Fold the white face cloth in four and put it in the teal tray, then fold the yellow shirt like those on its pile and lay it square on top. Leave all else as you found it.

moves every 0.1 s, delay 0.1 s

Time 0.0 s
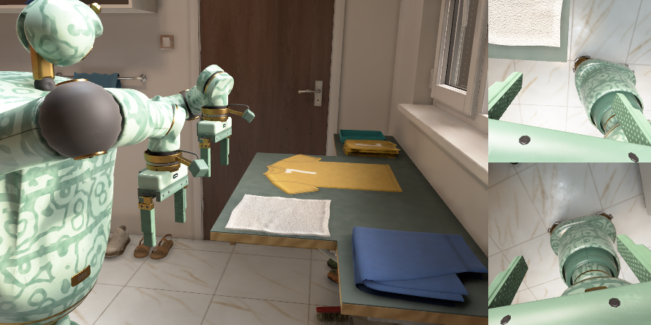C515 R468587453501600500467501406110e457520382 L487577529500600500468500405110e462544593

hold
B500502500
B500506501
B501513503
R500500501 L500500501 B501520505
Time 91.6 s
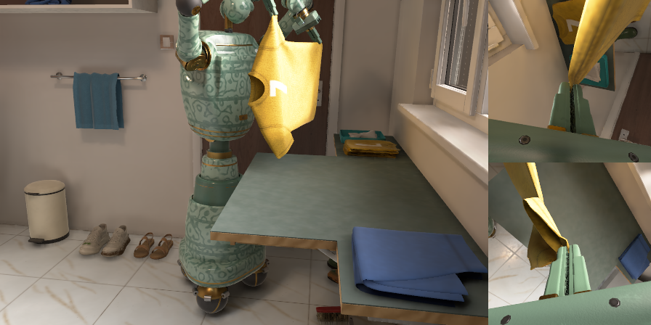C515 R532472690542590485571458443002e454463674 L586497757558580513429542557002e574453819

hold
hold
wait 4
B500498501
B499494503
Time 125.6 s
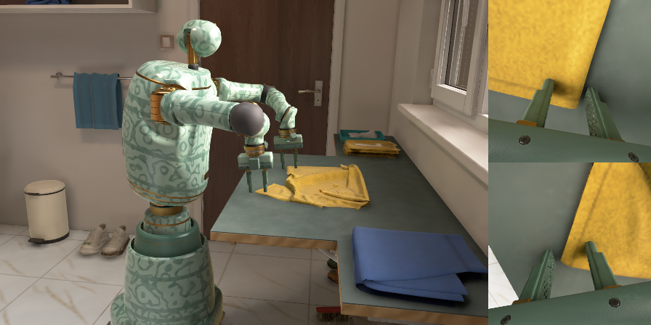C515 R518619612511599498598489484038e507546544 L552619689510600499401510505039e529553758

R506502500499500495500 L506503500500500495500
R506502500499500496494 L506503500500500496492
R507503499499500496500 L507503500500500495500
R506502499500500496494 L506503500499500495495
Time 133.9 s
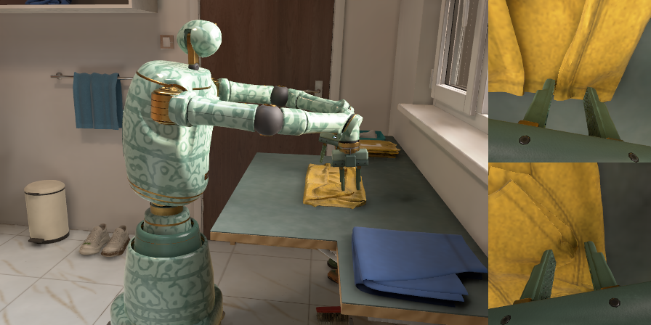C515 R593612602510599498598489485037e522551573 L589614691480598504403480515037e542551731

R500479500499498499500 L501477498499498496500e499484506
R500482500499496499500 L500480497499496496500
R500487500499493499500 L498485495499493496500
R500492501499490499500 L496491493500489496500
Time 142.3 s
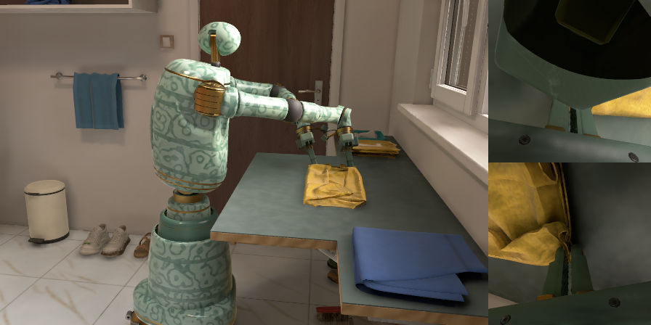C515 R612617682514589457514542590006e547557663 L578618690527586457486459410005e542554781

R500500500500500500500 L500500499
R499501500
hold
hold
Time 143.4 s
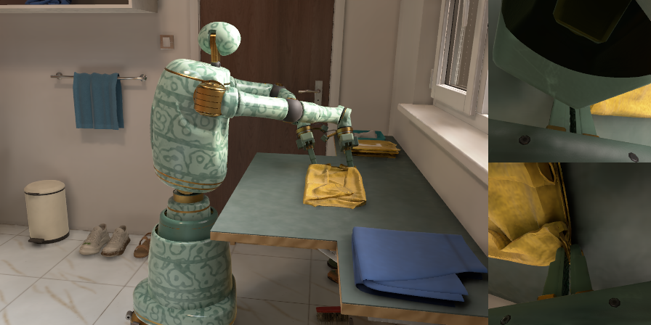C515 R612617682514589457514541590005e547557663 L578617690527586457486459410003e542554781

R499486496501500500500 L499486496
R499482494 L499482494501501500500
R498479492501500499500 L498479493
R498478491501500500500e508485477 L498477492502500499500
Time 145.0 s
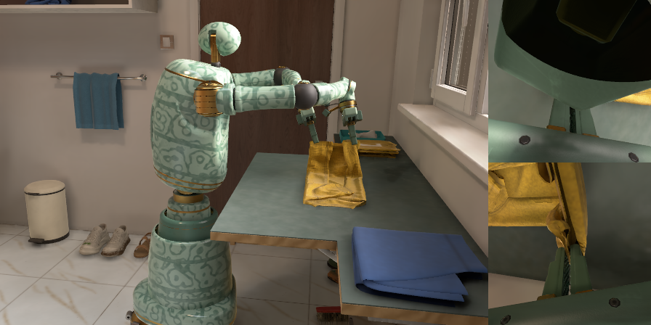C515 R609589664516592463515535593005e554540630 L575589671528588463485465407003e547534763

hold
hold
hold
L499499500
hold
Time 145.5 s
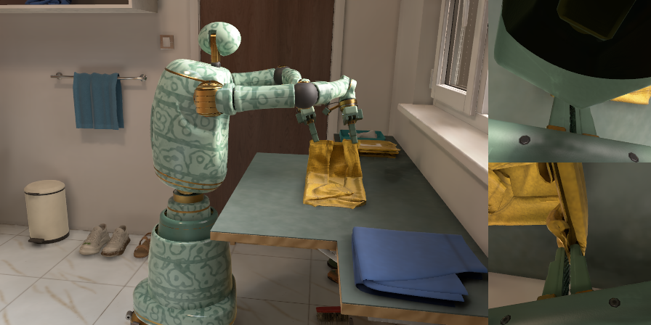C515 R609588662515592463515535592005e554539627 L574588670528588462485465407003e547533761

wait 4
B499494500
B497485500
L499500498501500500500 B494474500
B492464500
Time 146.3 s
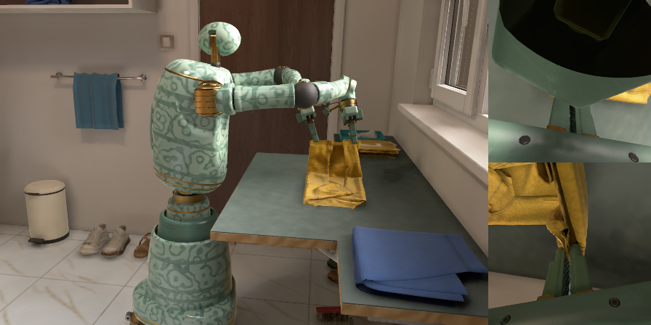C515 R608588660515591463515535592005e554539625 L574588668528588462485465408003e547533759

B490455500
L500499499 B489450500
B489447500
R499499499 B489446500
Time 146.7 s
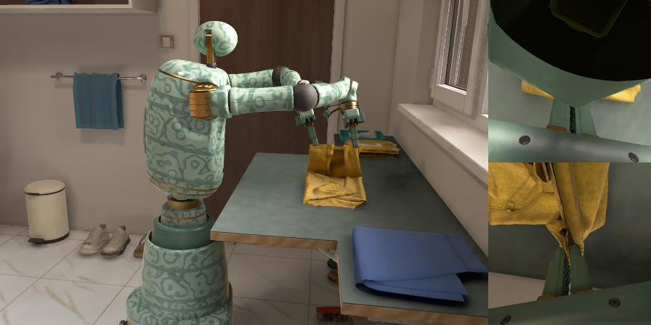C515 R605588642515592463515535592005e551539607 L571588649528588463485466407003e544532741

B489448500
B489453500
B491459500
B493468500
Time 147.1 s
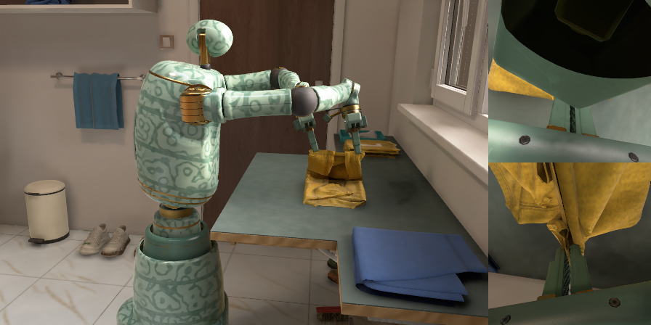C515 R602588619515592463515535593005e547539584 L567588627528589463485466407003e540532718

B495477500
B498489500
hold
hold
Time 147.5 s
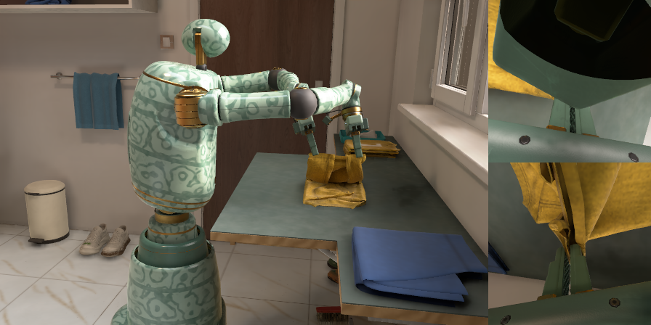C515 R600587609515592463515535593005e545539574 L566588616528589463485466407003e538532708

hold
hold
hold
hold
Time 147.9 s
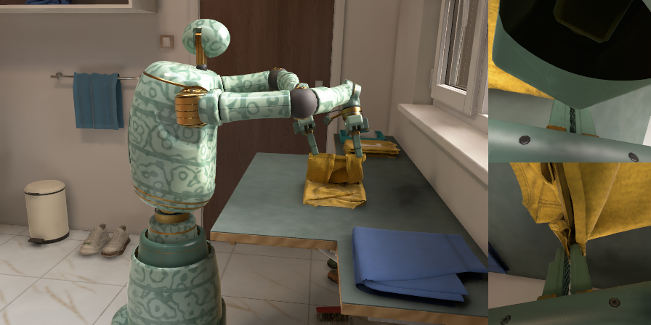C515 R600587609515592463515535593005e545539574 L566588617528588463485466407003e538532708

hold
hold
R499501498 L499501497
R498503495501500500500 L498503495501500500500
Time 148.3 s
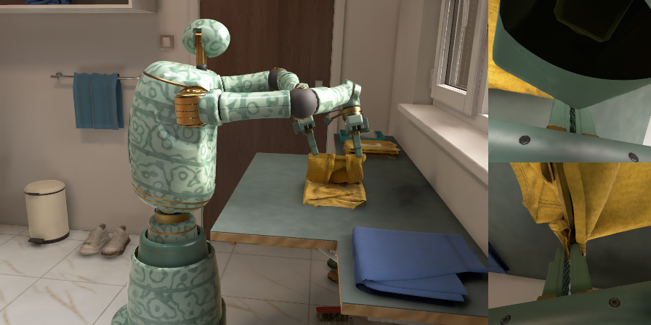C515 R600588609515592463515535593005e545539574 L566588617528588463485466407003e538532708

R498505491502500500500 L498505492502500500500
R497506488503500499500 L497506489502500499500
R496509486503500499500 L496509486503500499500
R496510485503500500500 L496511484504500499500
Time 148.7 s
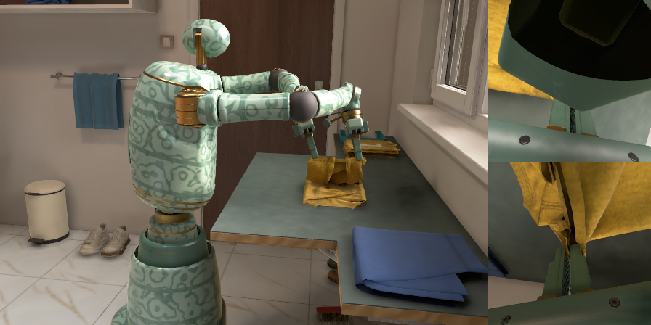C515 R599590605516593466515532594005e545540569 L565590613529589465485468406003e539533704

R497511484503500500500 L497511483504500499500
R497512483503500500500 L497511483503500499500
R496512483504500500500 L496512484503500499500
R496511484504501499500 L496513484503500499500
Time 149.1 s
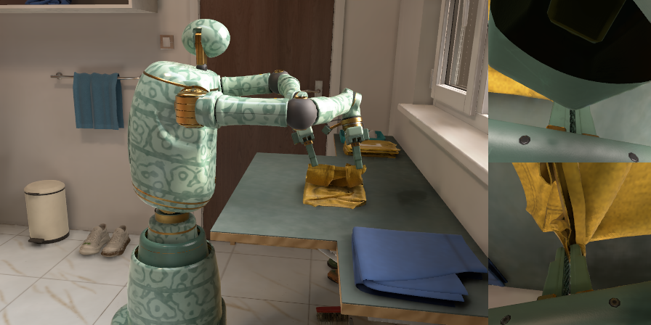C515 R598595598516594470515528595005e543544560 L564595606530591470485474405003e539534694

R496512485504500499500 L496512484503500499500
R497513485503500499500 L497512485503500499500
R497514484503500500500 L497513485504500499500
R497513485504500500500 L497514485504500500500
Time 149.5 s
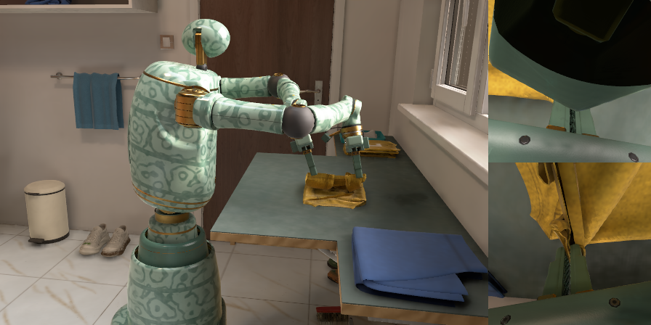C515 R597601592517595475516522596005e541549552 L563601599531592475485479404003e538537685

R497513484504500499500 L497513484503500500500
R497512485503500499500 L497512485503500499500
R497513485503500500500 L496513485503501499500
R497512485504500500500 L496512485504501499500
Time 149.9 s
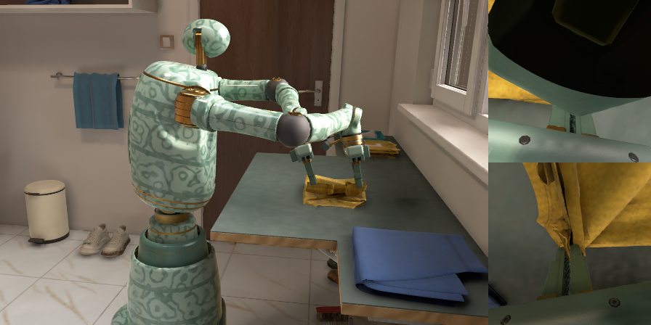C515 R596606585518596480516518597005e537553544 L562607593531593480485484403003e535540675

R497510486504500499500 L497510485503500499500
R497508488503500499500 L497508487503500499500e492517483
R498506491502500499500 L497505490e495533491
R499504494502500500500 L499503495501500499500e495543497
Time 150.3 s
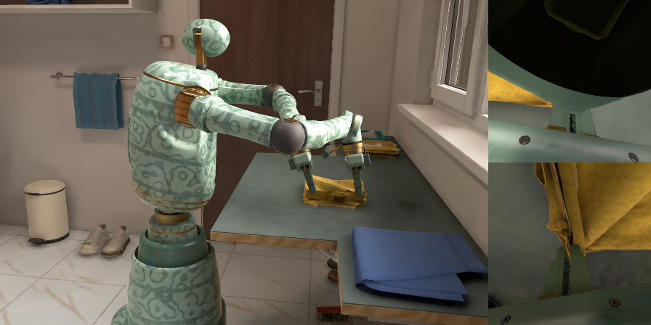C515 R595611580519597484516513598005e533556538 L561611587531594484484489402003e532545667

L501502499e496531499
hold
hold
hold
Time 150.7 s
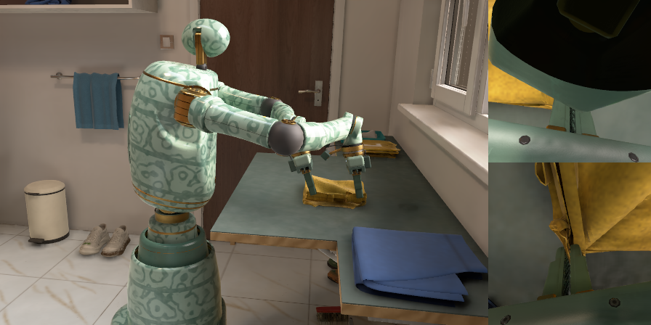C515 R595611578519597486516511598005e532557537 L561612586532594485484489402003e530557666

hold
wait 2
R499500498 L499499498499500500500
R499500496 L499499496497500501500
R498501495 L499500495497500501500
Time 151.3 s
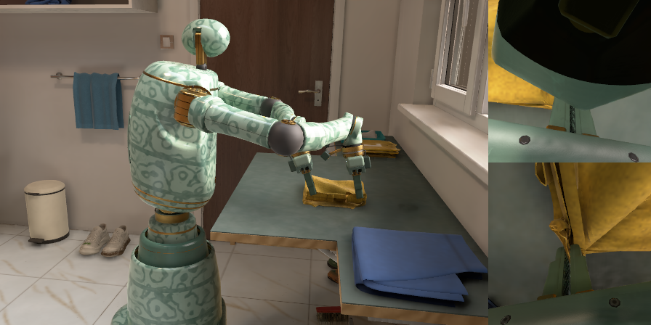C515 R595612578519597486516512598005e532557537 L561612586532593484484488402003e530557666

R498501495500500500510 L499501495497500500510
R499500495500500500505 L498500495497500500506
R499499495500500500504 L498499496497500501505
R499499495 L498499495497500501500
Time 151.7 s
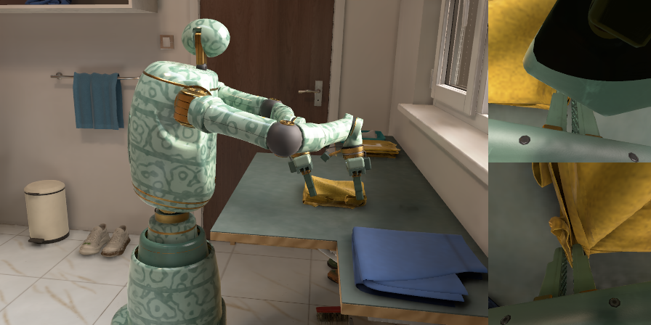C515 R594612576519597486516511598009e531557535 L560612584531593480484484403008e530558666

R498499494500500500507 L499499494496500500506
R498498493499500500500 L498497493496500500500
R498497492498500500500 L498497492495500501500
R499496492498500500500 L498496492495500501500
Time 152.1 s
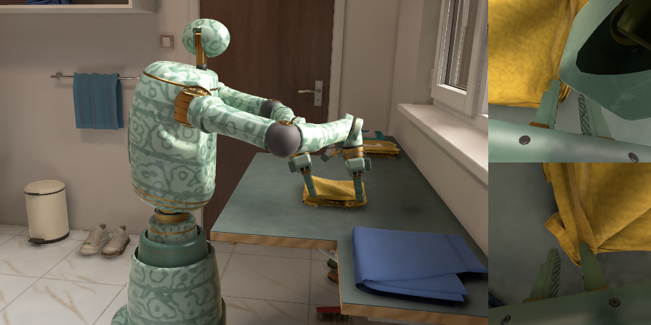C515 R594612573519597485516512598024e530557534 L560612581530592475484478404024e530559666

R498495492498500500504 L499496492495500500504
R498493493497500500500 L498493493496500500500
R499490495 L498490495
R500487498499500500500 L499488498
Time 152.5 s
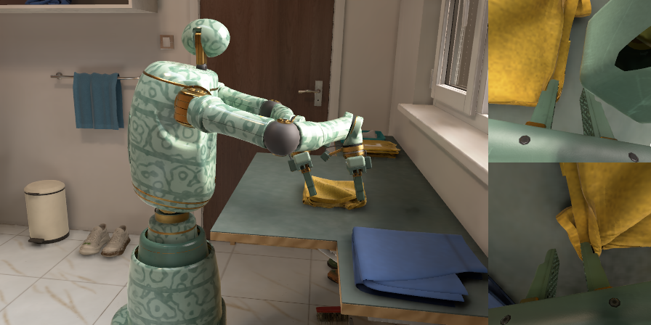C515 R593609570519596481516516597028e529556532 L559610578529590469485472405028e530559666

R499486501499500501505 L500487501500500500505
R500482504 L500482503501500500500
R501478506499500500505 L501478506502500500504
R501478510499500500500 L501478509
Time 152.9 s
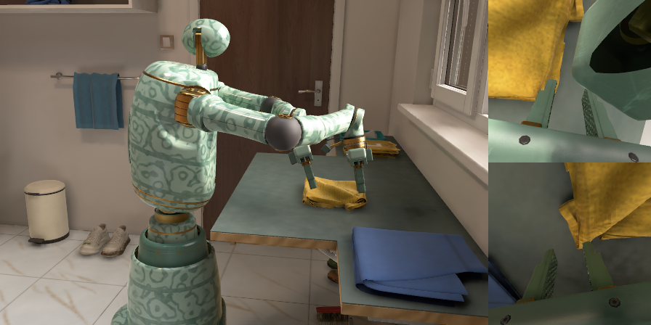C515 R594603571518596481516517597038e530553533 L559603578529591469485473405037e531556666

R501480514499500500504 L501481513502500500505
R503483520 L503483520502500500500
R504486525499500500504 L504485525502500499504
R504488530 L505488530502500499500
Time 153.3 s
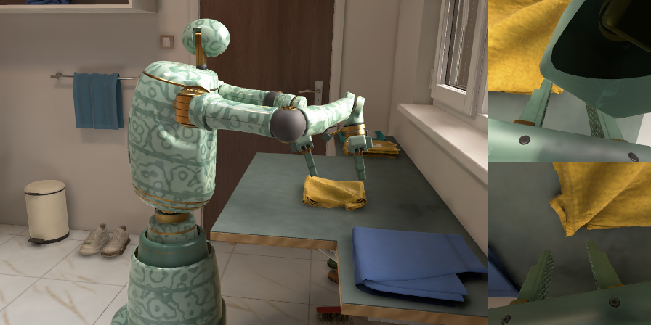C515 R595595577518596479516518597046e533548537 L561595585530591472485475404046e533552670

R504490532500500500504 L505491533502500500504
R504492533 L505493534503500500500
R505495533500500500503 L505495534502500500503
R505497532 L505497532
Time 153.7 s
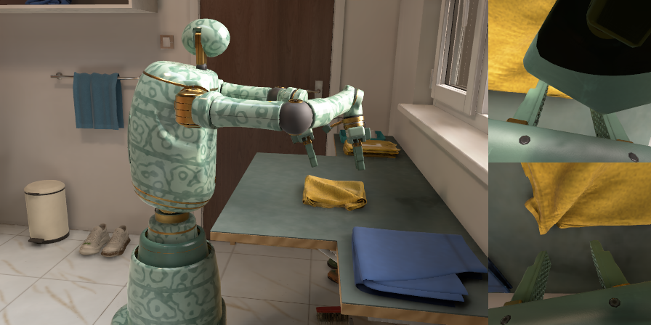C515 R597592591518596479516518597053e539545547 L563592599531592474484478404053e537549682

R504499531499500500503 L504499530501500500503
R503500529 L504500529
R504500529499500499503 L504501529501500501503
R504500529 L504501529
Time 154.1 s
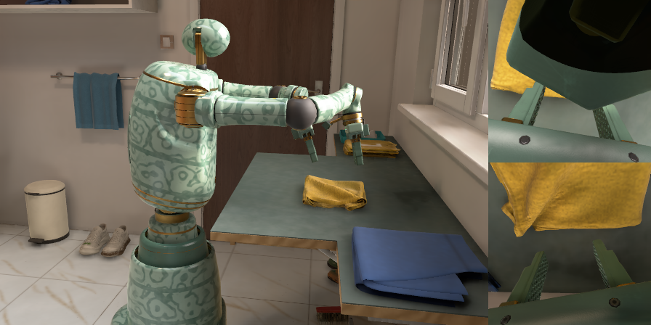C515 R599591603517596478516519597059e543544559 L565591611531592475484479404059e539549695

R504501531499500500503 L504501530500499500503
R504502530 L504502530
R504502530 L504503530
R504503527 L504503527
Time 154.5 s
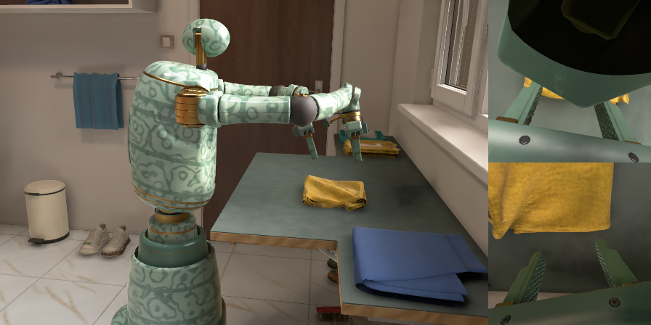C515 R601592616517596477516521597062e545544572 L567592624531592475485479403062e539550707

R503503524499500500503 L504503523500500500503
R502503519 L503503518
R501502513 L501502513
R501501506 L500501507
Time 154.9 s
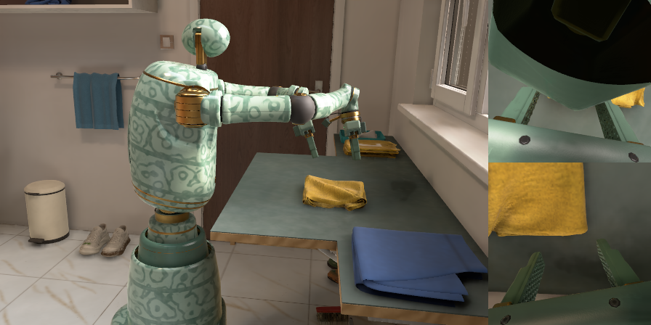C515 R602594626517596475516522596065e546544584 L568594633531592475485479403065e538551717

hold
hold
hold
R499502500 L500502500
R499505501500500499503 L500505500501500500503
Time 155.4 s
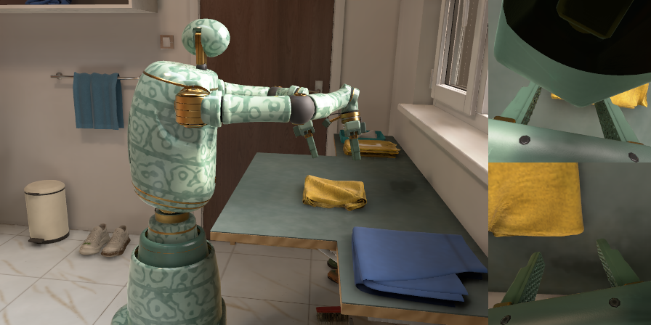C515 R603594626517596476516522596065e545545586 L568594634531592475485479403065e537552718

R499510501 L500510501
R498513501501500500500 L499513502
R498515501 L499515502
R499516501501500500504 L500516501501501500504
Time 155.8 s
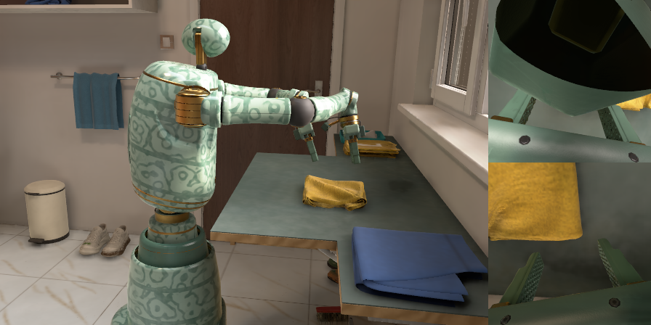C515 R602598627517596476516521596068e545547585 L569598635531592476485480403068e537554718

R499516501 L500516501
R499517500501500500500 L499517501501500500500
R499517500 L499517501
R499517500 L499517501
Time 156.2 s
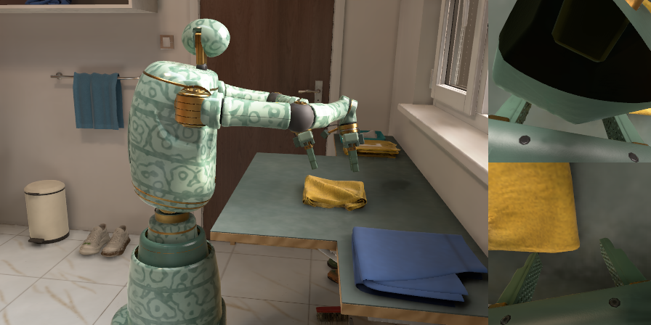C515 R602605627517596477516520597072e545551585 L569605635530592477484481403072e536558718

R499516501 L499516500
R499516500501500499503 L499516500501500499503
R499516500 L499516500
R499514499 L500514500500500500500
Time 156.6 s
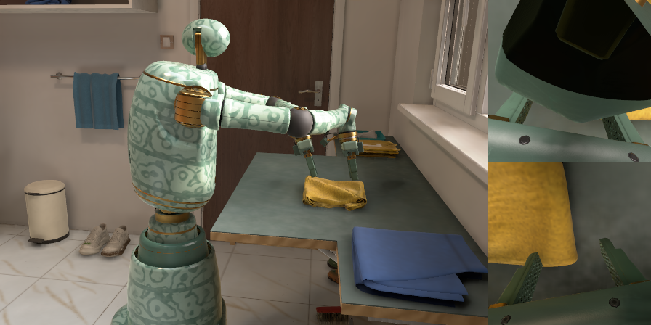C515 R602613627517596478516519597075e545556585 L569612636531593478484482403072e535563718

R499511500 L500511500
R500507500 L500507500
R500503500 L499504500
L499502500
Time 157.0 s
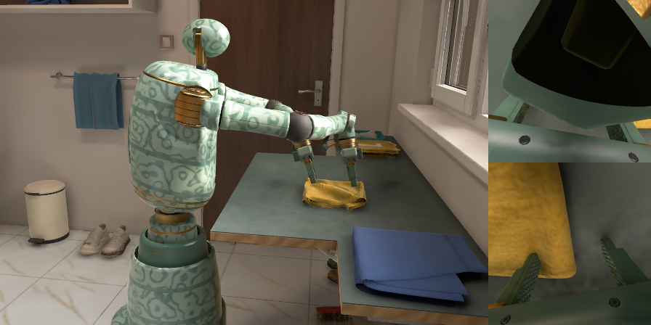C515 R602617627518596478516519597075e544558585 L569617636531592478484482403075e535566718

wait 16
R500502500499500500500
hold
R500502500499500500492 L499502500499500501491
R499503498 L499502498
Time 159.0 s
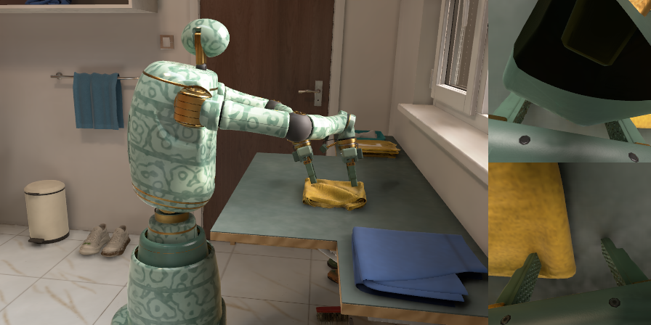C515 R602617627518596479516518597075e544558585 L569617636531592478484482403075e535566718

R499502496500500500492 L498503496500500500488
R499502495499500501500 L499502495499500500500
R499501494497500501492 L499501494498500501492
R499501493496500500500 L499501493496500501500
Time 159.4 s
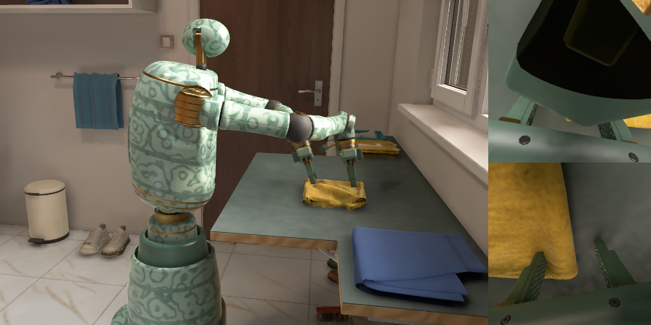C515 R602618627518596479515518597059e544559584 L568618635531592478484482403059e535566717

R499501494496500500492 L499500493495500501491
R499501493495500501500 L499501493495500501500
R499500494495500501492 L499500494495500500493
R499501493494500501500 L499500495494500500500
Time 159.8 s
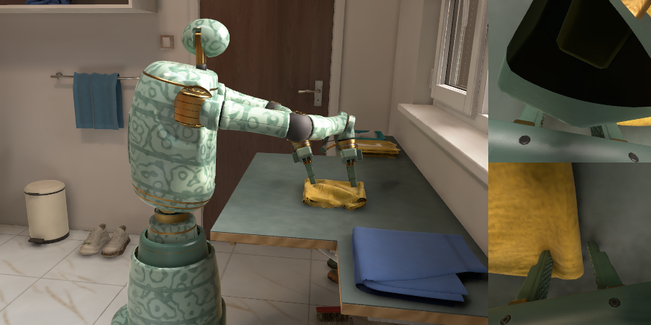C515 R601617625517595474516524596043e544558585 L568618633530592473485477404042e534567717

R499500494493500501492 L499500495493500501491
R499500494492500501500 L499500495492500501490
R499500495492500502494 L499499495492500501495
R499500495491500502500 L499500495491500502500
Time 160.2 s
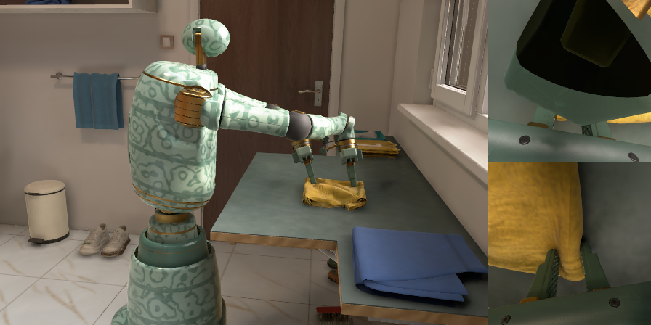C515 R601617622516592465515532593027e544558588 L568618631529589465485468406026e533570719

R499499496490500501493 L500499495490500502493
R499500495491500501500 L500499496492500501500
R500499496495500501493 L499498496495500500493
R499498496498500500500 L499499497
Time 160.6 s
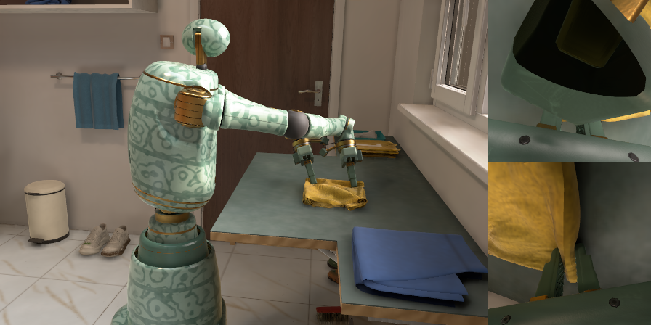C515 R601617621514588454514544588015e543558595 L568617629527585454486456411015e530574723

L499500497
R500500498 L499500498
hold
R499500499500500500496 L499500500500500500496
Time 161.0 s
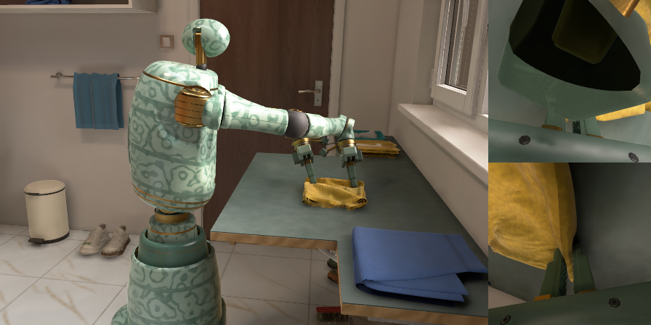C515 R601617620514587452514546588009e543558595 L567617628527584453486455412009e530574723

hold
hold
hold
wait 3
R500499499 L500498499
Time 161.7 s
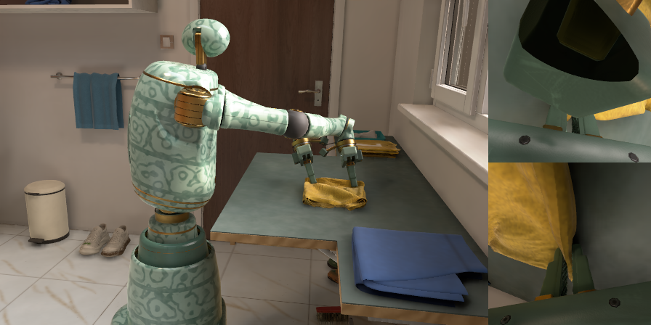C515 R601617620514587452514546588008e543558595 L567617628527584453486455412008e530574723

R499497498 L500496498
R499494498501500500500e503493494 L500494498501500500500
R499492498 L499492498
R499489497501500500500 L498489497501500500500
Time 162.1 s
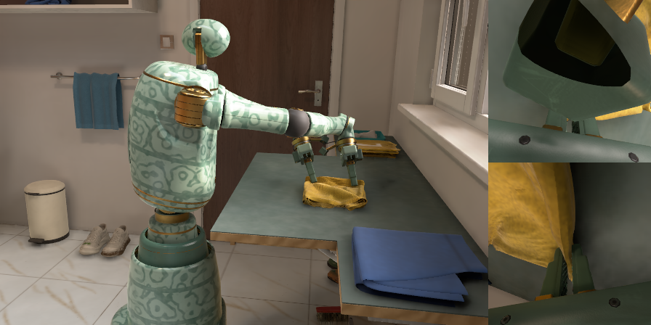C515 R601615619514587453514545588008e543557594 L567615628527584453486456412008e531574722

R499487497501500500500 L499487496501500500500
R499486496502500500500 L499486496502500500500
R499485496502500500500 L498485496502500500500
R498483495502500500500 L498483495502500499500
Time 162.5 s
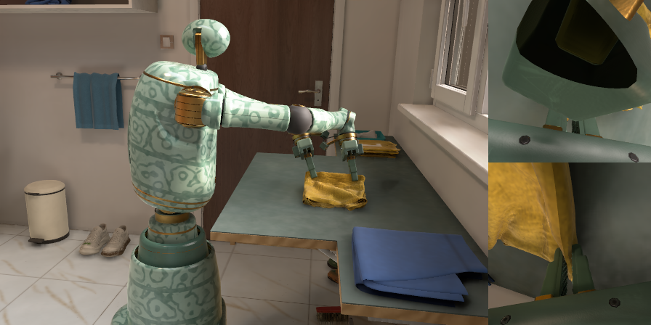C515 R600610618514588455514543589008e545554590 L567610626527585455486458411008e533570720

R498482495503500500500 L498482495502500500500
R498480495503500499500 L498480494503501500500
R498478494503500499500 L499478494503500499500
R498478494503500500500 L498479494503500499500
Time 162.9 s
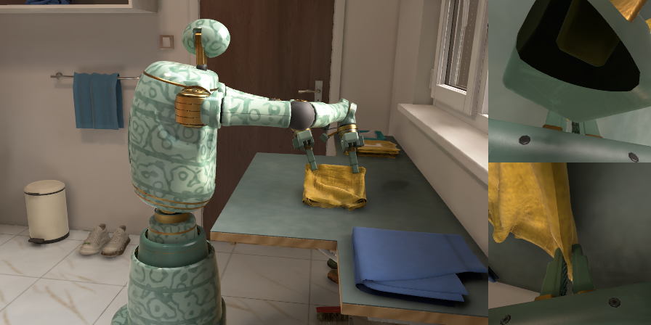C515 R600602616515590458515540591008e546549584 L567602624527587458485461409008e535564717

R498478494503500500500 L497479494503500500500
R497479494503500500500 L497479494503500500500
R497478493503501500500 L498478493504500499500
R497478493504501500500 L497479493504500499500
